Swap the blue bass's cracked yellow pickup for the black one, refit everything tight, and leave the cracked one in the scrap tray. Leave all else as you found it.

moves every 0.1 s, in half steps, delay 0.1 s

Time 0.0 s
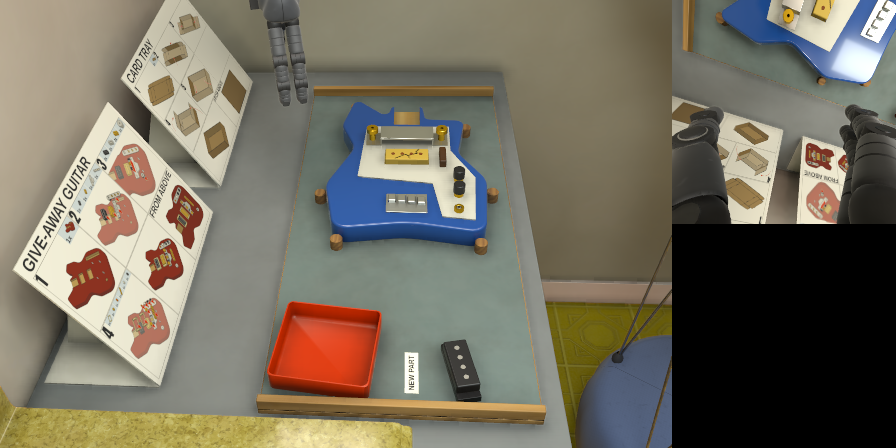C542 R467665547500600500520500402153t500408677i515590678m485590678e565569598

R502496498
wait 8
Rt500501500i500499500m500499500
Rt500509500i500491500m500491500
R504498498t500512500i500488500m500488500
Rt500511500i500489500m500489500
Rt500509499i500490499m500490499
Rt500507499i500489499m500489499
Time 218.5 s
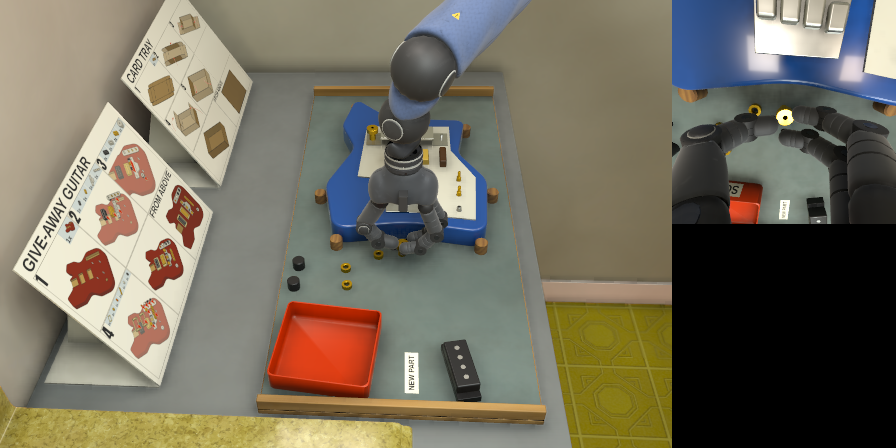C542 R516717480500600499600500492007t500482660i515518661m485505658e595593545

R502506498i500492496m500501501
R502496498t500504498
hold
hold
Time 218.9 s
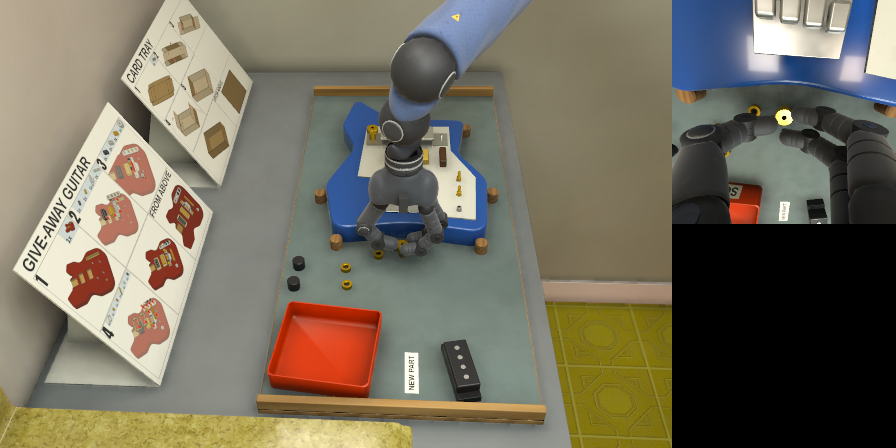C542 R516717480500600499600500492008t500481660i515517660m485506659e595594545

hold
hold
hold
Rt500504498i500495498
Rt500501499i500498499
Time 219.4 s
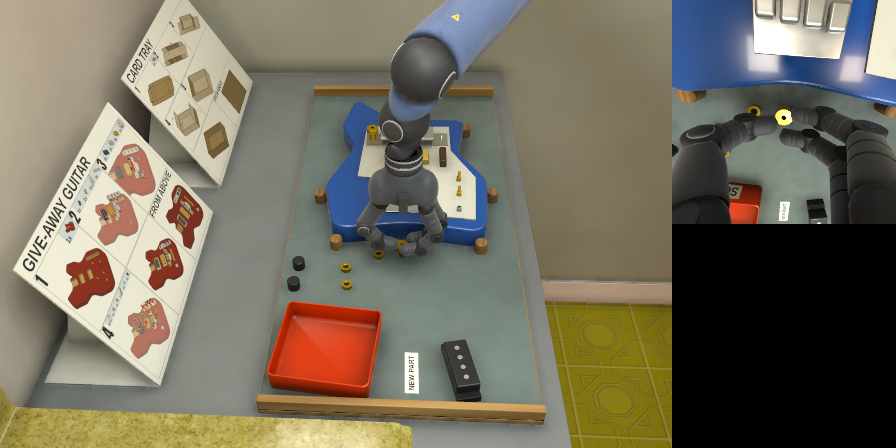C542 R516717480500600499600500492008t500481660i515517660m485506659e595594545

Rt500499500i500501500m500501500
Rt500497500i500502500m500503500
Rt500496500i500504500m500504500
Rt500493500i500508500m500515501
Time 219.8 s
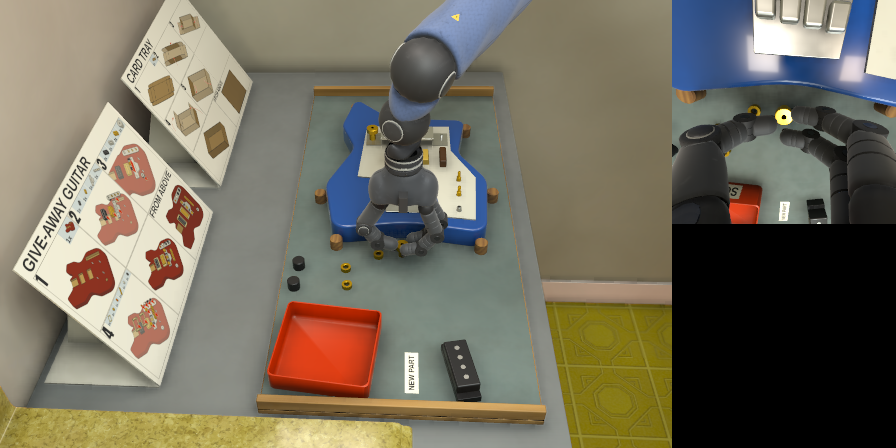C542 R516717480500600499600500492012t500479660i515519661m485508659e595594545

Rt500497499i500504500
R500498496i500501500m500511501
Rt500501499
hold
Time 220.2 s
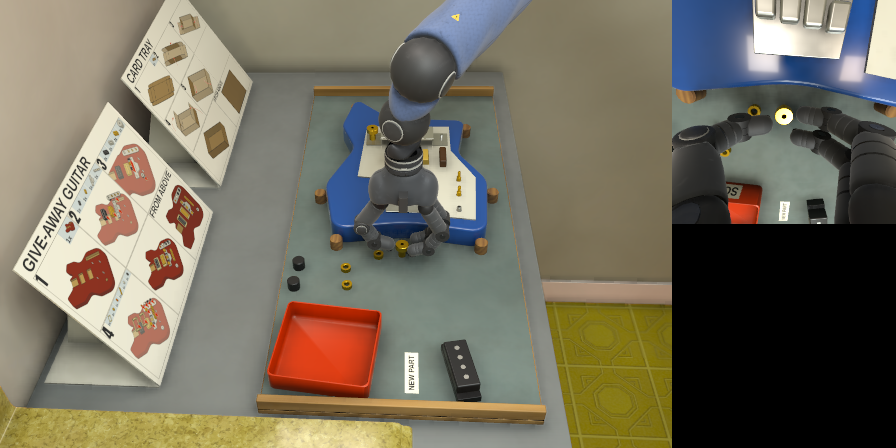C542 R516717480500600499600500492024t500476659i515522660m485521660e595594545

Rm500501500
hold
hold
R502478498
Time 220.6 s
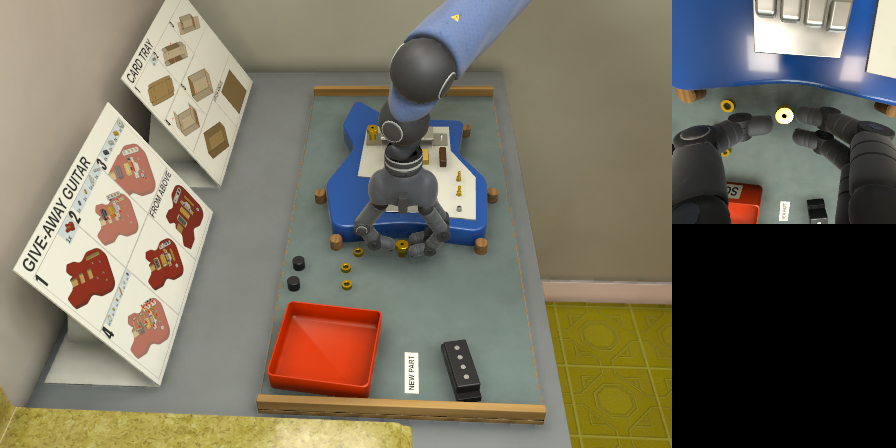C542 R516717480500600499600500492024t500476659i515522660m485522660e595594545

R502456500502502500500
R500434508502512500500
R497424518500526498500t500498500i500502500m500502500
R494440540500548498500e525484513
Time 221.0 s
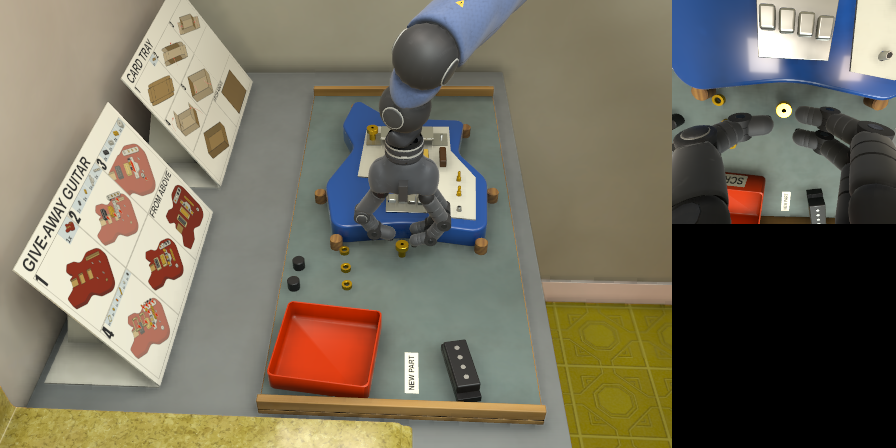C542 R515705482500600500599500483024t500476659i515522660m485522660e599588546

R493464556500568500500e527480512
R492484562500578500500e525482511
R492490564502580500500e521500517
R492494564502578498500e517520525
